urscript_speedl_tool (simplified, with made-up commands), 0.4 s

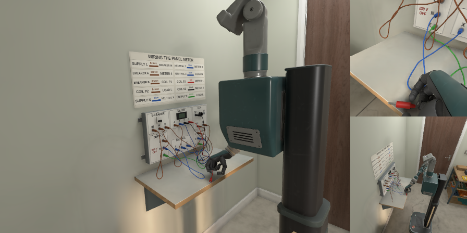R 174 441 854, -28 85 -44, -85 0 53, 11, tips 18 28 106, 18 66 108, 6 44 74, -10 40 66, -21 39 59. Base. Camera 474, -1 15 99, 100 6 0

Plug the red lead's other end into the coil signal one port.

speedl(in_tool([-0.003, 0.027, 0.031, 0.07, 0.00, -0.12]), a=5)
rq_move(225)
set_thumb([0.000, 0.000, 0.000])
set_index([0.000, 0.000, 0.000])
set_middle([0.000, 0.000, 0.000])
set_ring([0.000, 0.000, 0.000])
set_little([0.000, 0.000, 0.000])
set_base([0.000, 0.000, 0.000])
